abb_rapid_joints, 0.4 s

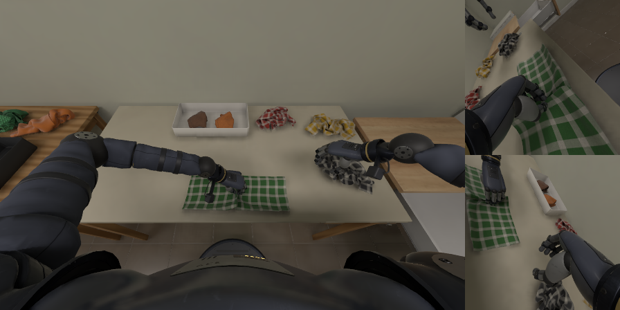R joints 33 92 -52 121 91 -37 -15, 414 -342 980, 0 -1 -100, 76 65 -1, 40, tips 14 19 124, 21 74 125, 4 75 125, -12 75 122, -28 77 109. L joints 70 28 -114 102 69 -26 -9, 379 -12 816, 0 -1 -100, -1 100 -1, 1, tips 15 -45 121, 20 -61 125, 4 -61 125, -13 -57 122, -27 -58 110. Torso joints 767. Base. Head 0 55. Camera 121 0 1468, 57 0 -82, 0 -100 0
T_ROB_R: MoveAbsJ [32.8,91.9,-52.0,121.1,90.6,-36.9,-15.3], vmax, fine, tool0;
T_ROB_R: g_MoveTo 40.3;
T_ROB_R: Set_thumb [14.5,19.1,124.1];
T_ROB_R: Set_index [21.1,74.2,125.3];
T_ROB_R: Set_middle [3.9,74.6,125.1];
T_ROB_R: Set_ring [-12.5,74.6,121.7];
T_ROB_R: Set_little [-27.7,76.9,109.4];
T_ROB_L: MoveAbsJ [70.4,27.7,-114.3,102.1,69.4,-25.7,-9.0], vmax, fine, tool0;
T_ROB_L: g_MoveTo 0.9;
T_ROB_L: Set_thumb [15.2,-45.4,121.0];
T_ROB_L: Set_index [19.9,-61.4,125.0];
T_ROB_L: Set_middle [4.4,-61.1,124.7];
T_ROB_L: Set_ring [-13.0,-57.5,121.7];
T_ROB_L: Set_little [-27.5,-58.3,109.6];
Set_torso [767.4];
Set_base [0.0,0.0,0.0];
Set_head [0.0,55.0];

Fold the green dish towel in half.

T_ROB_R: MoveAbsJ [32.8,92.0,-52.0,121.2,90.6,-36.9,-15.3], vmax, fine, tool0;
T_ROB_R: g_MoveTo 40.2;
T_ROB_R: Set_thumb [14.6,18.9,124.2];
T_ROB_R: Set_index [21.1,73.7,125.2];
T_ROB_R: Set_ring [-12.4,74.1,121.7];
T_ROB_R: Set_little [-27.7,76.6,109.4];
T_ROB_L: MoveAbsJ [71.4,28.2,-113.9,103.5,69.4,-27.1,-8.3], vmax, fine, tool0;
T_ROB_L: g_MoveTo 0.0;
T_ROB_L: Set_thumb [20.0,-72.8,105.2];
T_ROB_L: Set_index [19.9,-39.4,116.0];
T_ROB_L: Set_middle [4.4,-50.1,120.7];
T_ROB_L: Set_ring [-12.9,-55.6,121.7];
T_ROB_L: Set_little [-27.4,-57.7,109.6];
Set_base [-0.1,0.0,0.0];
Set_head [-0.1,55.0];
